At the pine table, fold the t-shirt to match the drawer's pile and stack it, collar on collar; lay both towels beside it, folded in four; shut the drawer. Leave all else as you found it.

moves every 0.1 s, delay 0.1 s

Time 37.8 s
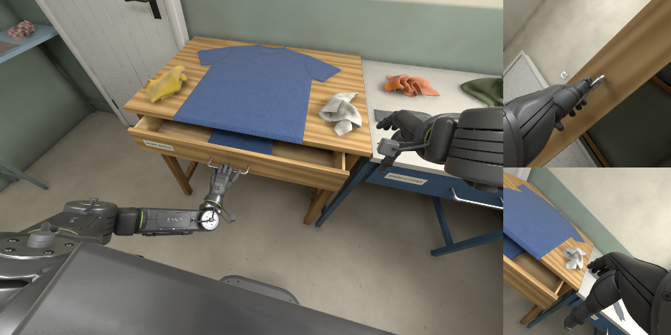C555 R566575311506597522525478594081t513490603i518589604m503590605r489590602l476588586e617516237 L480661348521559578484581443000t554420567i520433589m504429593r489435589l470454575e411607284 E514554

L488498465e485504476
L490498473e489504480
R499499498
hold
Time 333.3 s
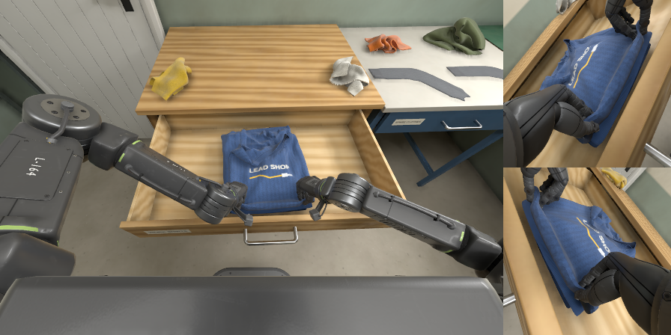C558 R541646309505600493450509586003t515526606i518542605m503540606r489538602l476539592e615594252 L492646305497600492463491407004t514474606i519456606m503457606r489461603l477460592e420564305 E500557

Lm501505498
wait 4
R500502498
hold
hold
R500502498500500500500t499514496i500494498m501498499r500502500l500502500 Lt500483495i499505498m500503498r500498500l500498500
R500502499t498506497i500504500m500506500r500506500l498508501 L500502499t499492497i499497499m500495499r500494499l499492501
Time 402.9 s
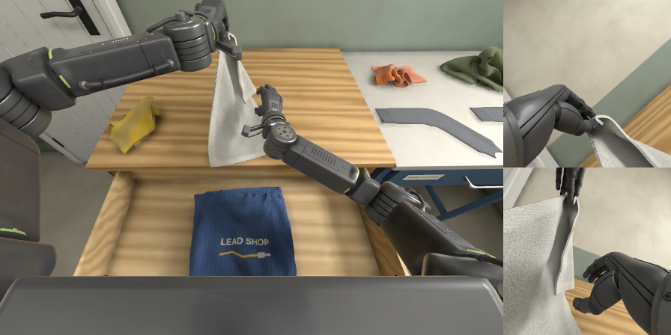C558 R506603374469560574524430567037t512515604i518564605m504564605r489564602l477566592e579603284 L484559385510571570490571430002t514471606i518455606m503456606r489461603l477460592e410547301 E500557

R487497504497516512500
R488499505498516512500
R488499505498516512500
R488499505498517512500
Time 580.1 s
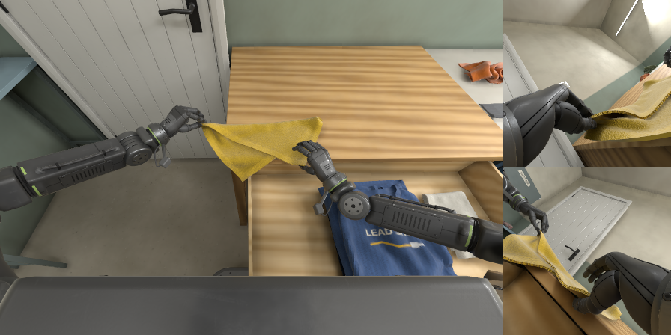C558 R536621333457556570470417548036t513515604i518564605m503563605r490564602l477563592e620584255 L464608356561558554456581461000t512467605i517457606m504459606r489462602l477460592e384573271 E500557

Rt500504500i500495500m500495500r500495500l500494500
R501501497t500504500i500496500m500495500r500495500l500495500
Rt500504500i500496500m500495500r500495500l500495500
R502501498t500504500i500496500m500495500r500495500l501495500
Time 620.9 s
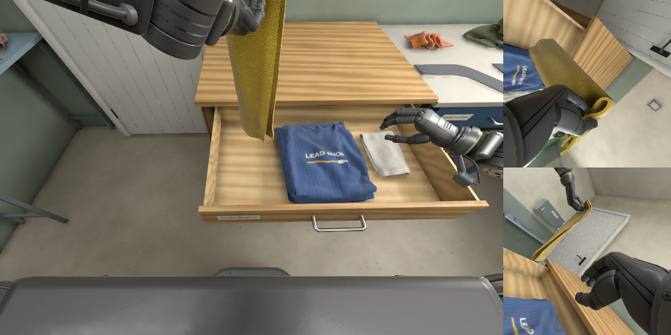C558 R585591330448571548448429547019t513523604i518555605m503556605r489556602l477557592e625526246 L497527351530465589489406467003t515468605i518451606m503452606r489454602l477452591e429485268 E500557

hold
hold
hold
hold
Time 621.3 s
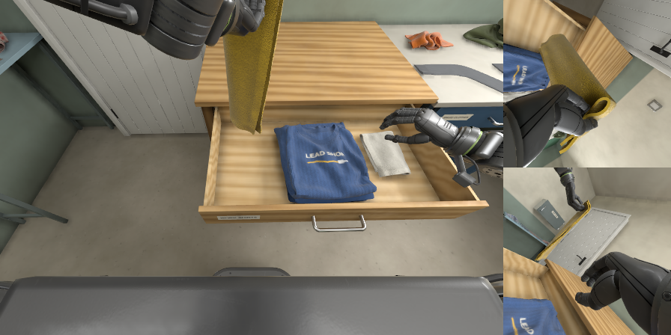C558 R585591330448571548448429547019t513523604i518555605m503556605r489556602l477557592e625526246 L497527351530465589489406467003t515468605i518451606m503452606r489454602l477452591e429485268 E500557

hold
hold
hold
hold
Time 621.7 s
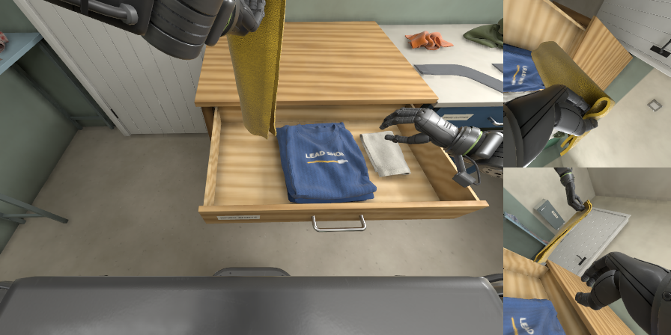C558 R585591330448571548448429547019t513523604i518555605m503556605r489556602l477557592e625526246 L497527351530465589489406467003t515468605i518451606m503452606r489454602l477452591e429485268 E500557

hold
hold
hold
hold
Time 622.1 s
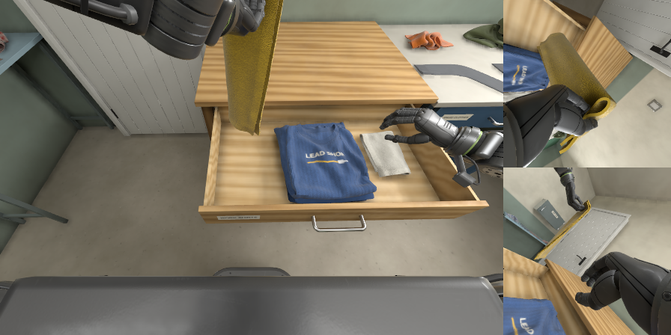C558 R585591330448571548448429547019t513523604i518555605m503556605r489556602l477557592e625526246 L497527351530465589489406467003t515468605i518451606m503452606r489454602l477452591e429485268 E500557

hold
hold
hold
hold
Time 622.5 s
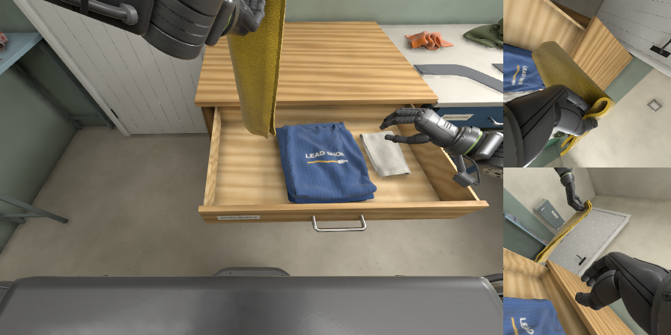C558 R585591330448571548448429547019t513523604i518555605m503556605r489556602l477557592e625526246 L497527351530465589489406467003t515468605i518451606m503452606r489454602l477452591e429485268 E500557

hold
hold
hold
hold
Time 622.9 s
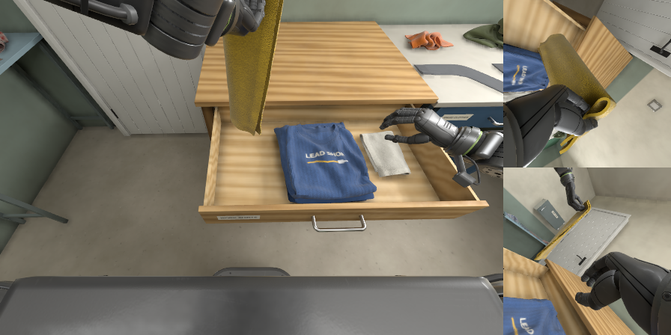C558 R585591330448571548448429547019t513523604i518555605m503556605r489556602l477557592e625526246 L497527351530465589489406467003t515468605i518451606m503452606r489454602l477452591e429485268 E500557

hold
hold
hold
hold
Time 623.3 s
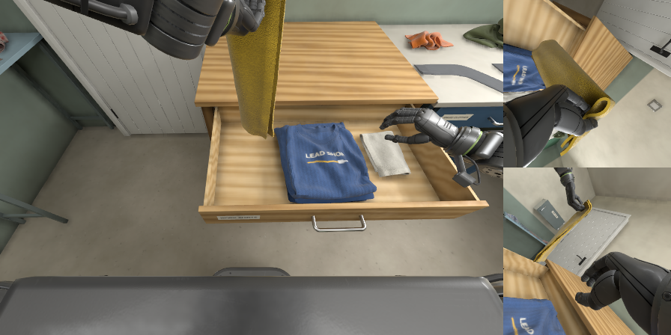C558 R585591330448571548448429547019t513523604i518555605m503556605r489556602l477557592e625526246 L497527351530465589489406467003t515468605i518451606m503452606r489454602l477452591e429485268 E500557

hold
hold
hold
hold
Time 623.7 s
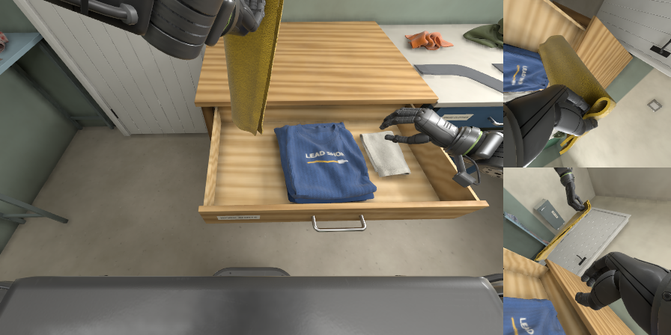C558 R585591330448571548448429547019t513523604i518555605m503556605r489556602l477557592e625526246 L497527351530465589489406467003t515468605i518451606m503452606r489454602l477452591e429485268 E500557

hold
hold
hold
hold
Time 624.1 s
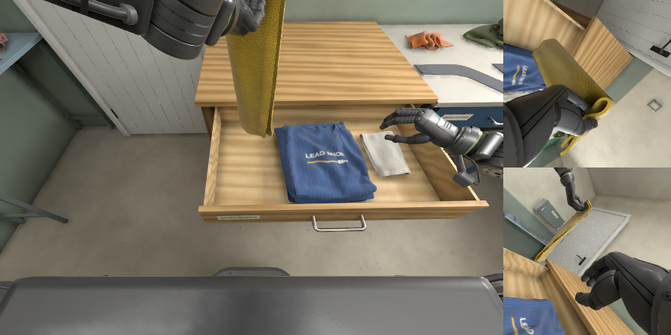C558 R585591330448571548448429547019t513523604i518555605m503556605r489556602l477557592e625526246 L497527351530465589489406467003t515468605i518451606m503452606r489454602l477452591e429485268 E500557

hold
hold
hold
hold
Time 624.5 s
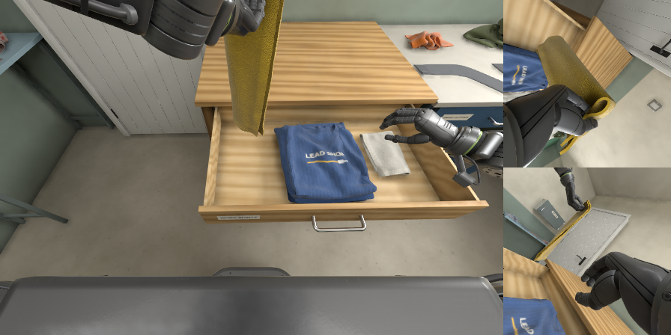C558 R585591330448571548448429547019t513523604i518555605m503556605r489556602l477557592e625526246 L497527351530465589489406467003t515468605i518451606m503452606r489454602l477452591e429485268 E500557

hold
hold
L499505494498498500500e500502503
L500511488496496500500e500504507
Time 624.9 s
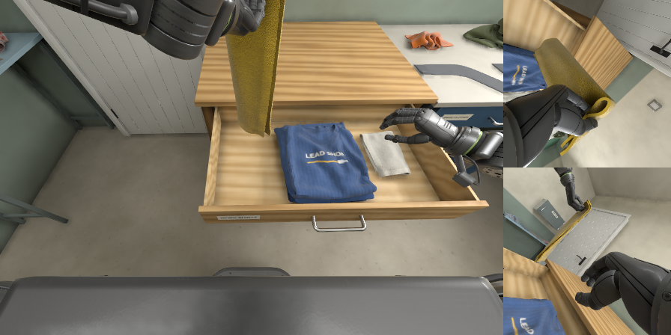C558 R585591330448571548448429547019t513523604i518555605m503556605r489556602l477557592e625526246 L497527351530465589489406467003t515468605i518451606m503452606r489454602l477452591e429485268 E500557

L500515484495494501500e500505510
L500517483494494501500e500507512
L500518483494494501500e500508514
L501518483494493500500e500509515
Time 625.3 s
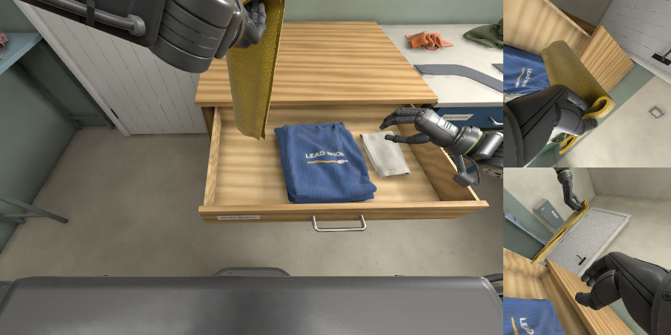C558 R585591330448571548448429547019t513523604i518555605m503556605r489556602l477557592e625526246 L497532347525470592491405471003t515468605i518451606m503452606r489454602l477452591e429486270 E500557

L501518483494493501500e501510517
L501517483494493501500e503510517
L501518483494494501500
L500518483494494500500
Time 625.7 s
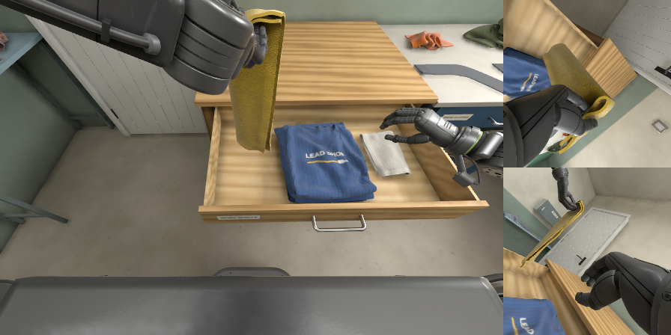C558 R585591330448571548448429548019t513523604i518555605m503556605r489556602l477557592e625526246 L497538342518477596494403478003t515467605i518451606m503452606r489454602l477452591e429489275 E500557

L500517483494494500500
L501517483494494501500
L501518483494493501500
L501518483494493501500
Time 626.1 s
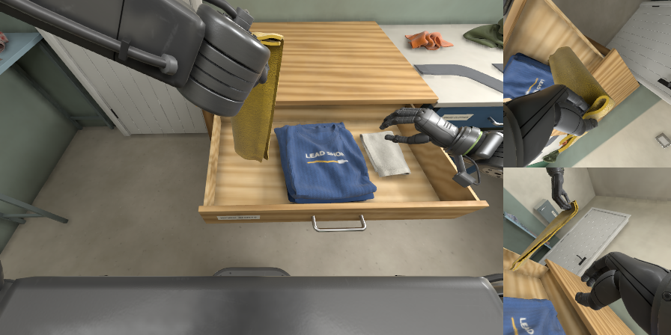C558 R585591330448571548448429547019t513523604i518555605m503556605r489556602l477557592e625526246 L497544337512484598496401484003t515467604i518451606m503452606r489454602l477452591e432489278 E500557

L501518484494493501500
L500517484494494501500
L500517483494494500500
L500517483494494500500e520497499
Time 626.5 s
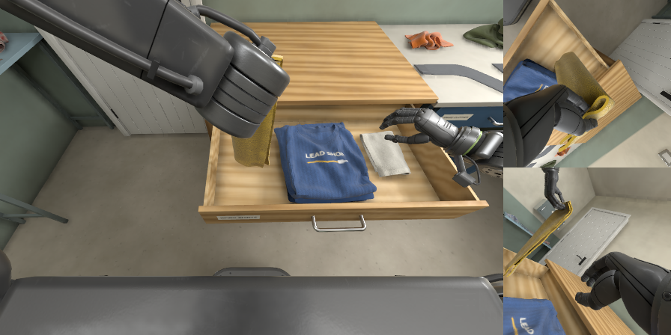C558 R585591330448571548448429548019t513523604i518555605m503556605r489556602l477557592e624526246 L498551332504491599499400491003t515467604i518451606m503452606r489454602l477452591e438489279 E500557

L501518483494493501500e522496498
L501517484494493501500e521498499
L500512488
hold
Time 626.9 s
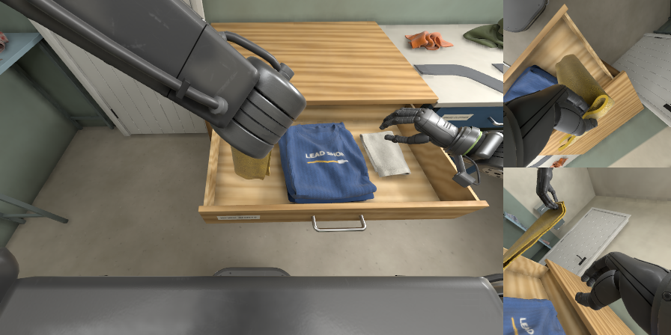C558 R585591330448571548448429547019t513523604i518555605m503556605r489556602l477557592e624526246 L498557327497497600500400497003t515467604i518451606m503452606r489454602l477452591e445488279 E500557

hold
hold
hold
hold
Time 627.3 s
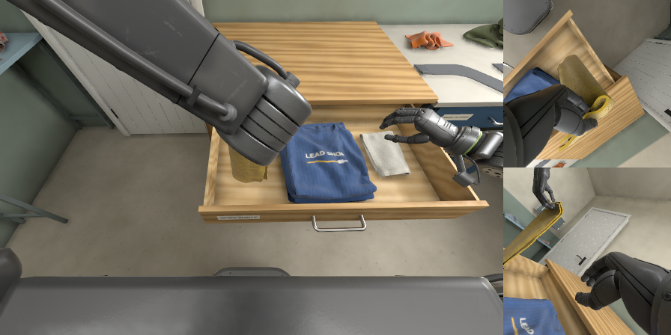C558 R585591330448571548448429548019t513523604i518555605m503556605r489556602l477557592e624526246 L498558325495499600500400499003t515467604i518451606m503452606r489454602l477452591e446488279 E500557

hold
hold
hold
hold
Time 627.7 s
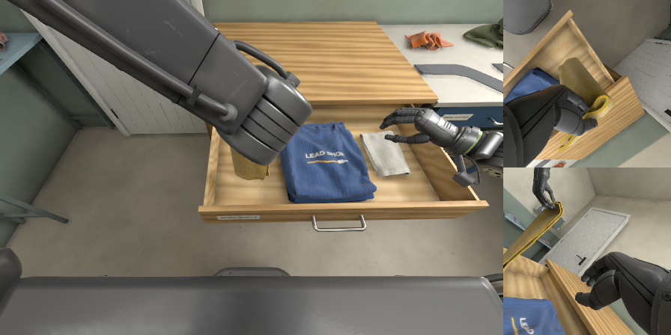C558 R585591330448571548448429547019t513523604i518555605m503556605r489556602l477557592e624526246 L498558325495499600500400499003t515467604i518451606m503452606r489454602l477452591e446488279 E500557

hold
hold
hold
hold
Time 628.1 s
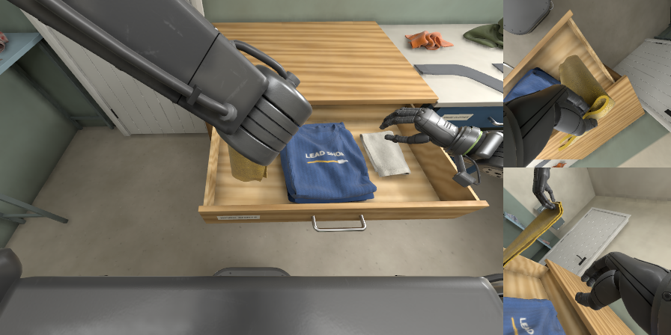C558 R585591330448571548448429547019t513523604i518555605m503556605r489556602l477557592e624526246 L498558325495499600500400499003t515467604i518451606m503452606r489454602l477452591e446488279 E500557

hold
hold
hold
hold
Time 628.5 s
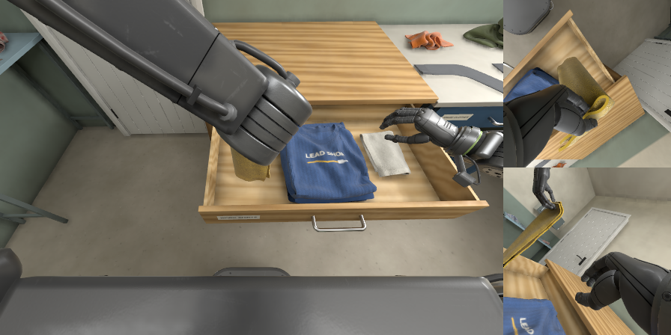C558 R585591330448571548448429547019t513523604i518555605m503556605r489556602l477557592e624526246 L498558325495499600500400499003t515467604i518451606m503452606r489454602l477452591e446488279 E500557

hold
hold
L498506500
L498512502
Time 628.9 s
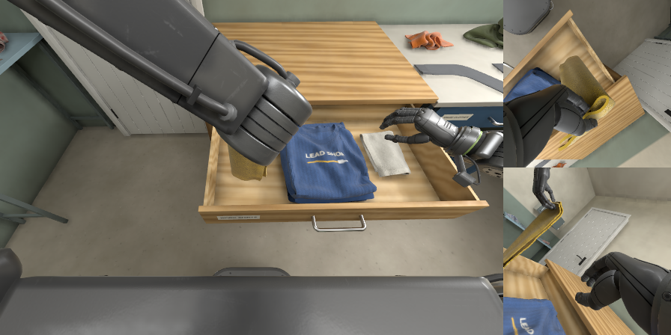C558 R585591330448571548448429547019t513523604i518555605m503556605r489556602l477557592e624526246 L498558325495499600500400499003t515467604i518451606m503452606r489454602l477452591e446488279 E500557

L497517503
L497518504
L497516508
L497513514500501500500
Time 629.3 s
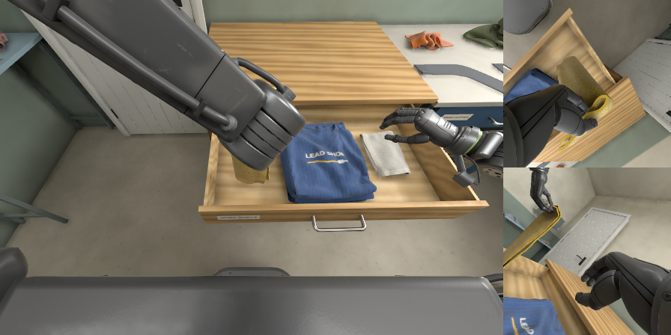C558 R585591330448571548448429548019t513523604i518555605m503556605r489556602l477557592e624526246 L498563326495499600500400499003t515467604i518451606m503452606r489454602l477452591e448490281 E500557

L498511519
L498511521500502500500
L498514524500502500500
L498518526500503500500e491523523
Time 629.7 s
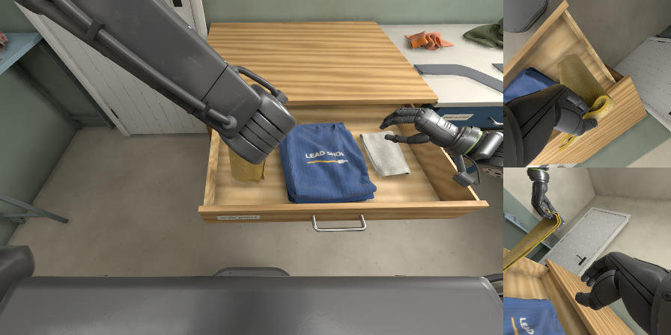C558 R585591330448571548448429548019t513523604i518555605m503556605r489556602l477557592e624526246 L497567332496499600500400499003t515467604i518451606m503452606r489454602l477452591e448494285 E500557

L497520528500503500500e490527526
L497522529500503500500e486532528
L497524530500504500500e483538529
L497527532500504500500e480545530
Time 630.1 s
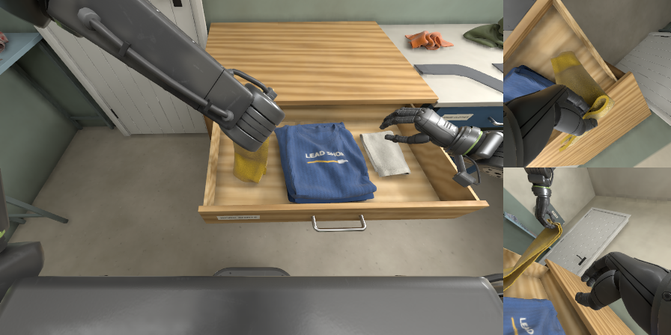C558 R585591330448571548448429548019t513523604i518555605m503556605r489556602l477557592e624526246 L497574342499500600500400500003t515467604i518451606m503452606r489454602l477452591e445502293 E500557

L497529533500505500500e481545527
L497530534500505500500e482547524
L497531534499505500500
L498531533499505500500e488541516
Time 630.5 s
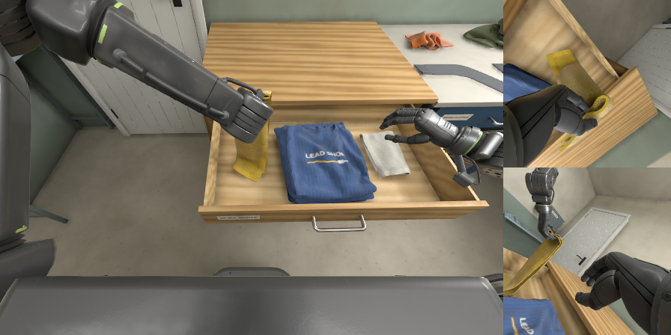C558 R585591330448571548448429548019t513523604i518555605m503556605r489556602l477557592e624526246 L497583353504500600500400500003t515467604i518451606m503452606r489454602l477452591e439516302 E500557

L498532533498505500500e491541514
L498532533497505500500
L498532532497505500500
L498530529497504500500
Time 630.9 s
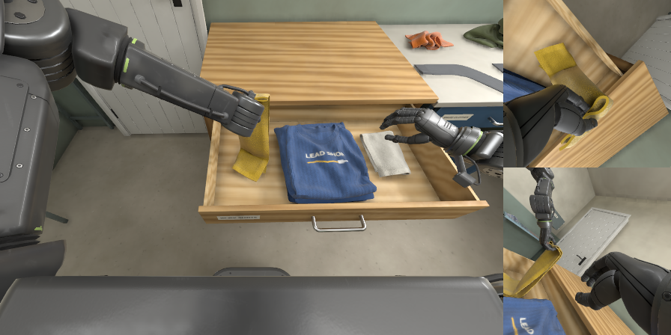C558 R585591329448571548448429548019t513523604i518555605m503556605r489556602l477557592e624526246 L497594364509502600501400502003t515467604i518450606m503452606r489454602l477452591e436529307 E500557

L499529528497504500500e500532507
L499527525e499533506
L499519518498502500500
L498510509
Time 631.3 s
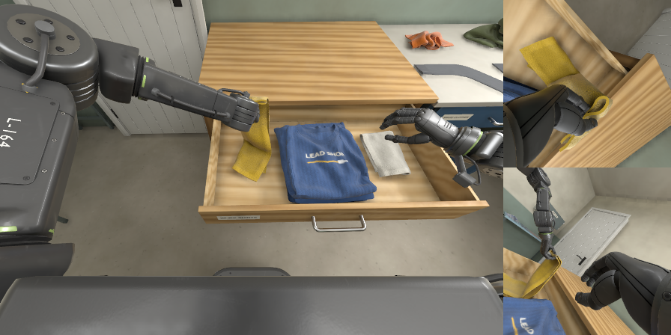C558 R585591329448571548448429548019t513523604i518555605m503556605r489556602l477557592e624526246 L497604374513506599501400506003t515467604i518450606m503452606r489454602l477452591e436538309 E500557

hold
hold
hold
hold
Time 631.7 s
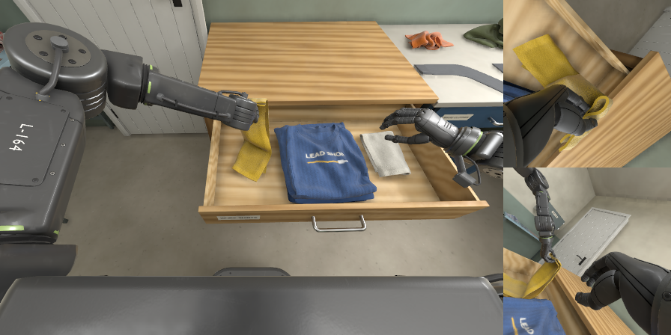C558 R585591329448571548448429547019t513523604i518555605m503556605r489556602l477557592e624526246 L496607376514507599502400507003t515467604i518450606m503452606r489454602l477452591e436542310 E500557

hold
hold
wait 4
L498499507
L496499515
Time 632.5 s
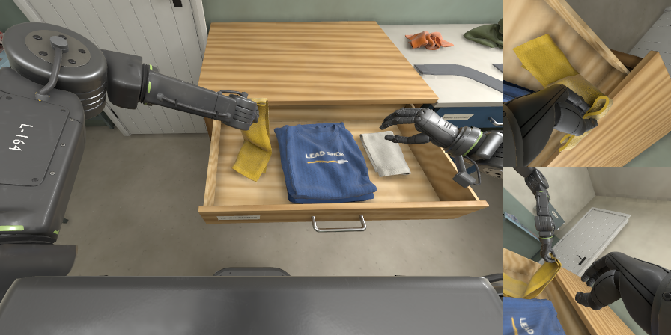C558 R585591329448571548448429547019t513523604i518555605m503556605r489556602l477557592e625526246 L496607377514507599501400507003t515467604i518450606m503452606r489454602l477452591e436542310 E500557

L495499521
L495499523e502509501
L496499523e501513501
L495499523e501514501
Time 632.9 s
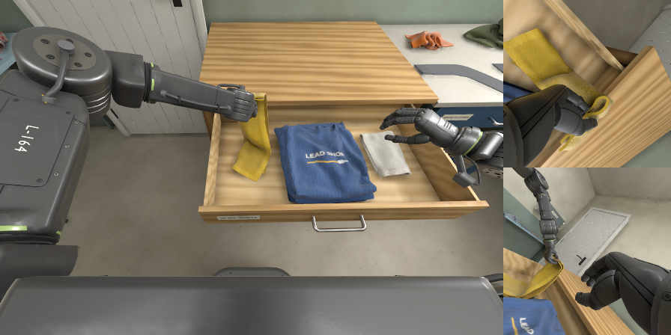C558 R585591329448571548448429548019t513523604i518555605m503556605r489556602l477557592e624526246 L495607384514507599501400507003t515467604i518450606m503452606r489454602l477452591e437543310 E500557

L495499523e502515501
L495499522e502517501
L497499515
L497499508
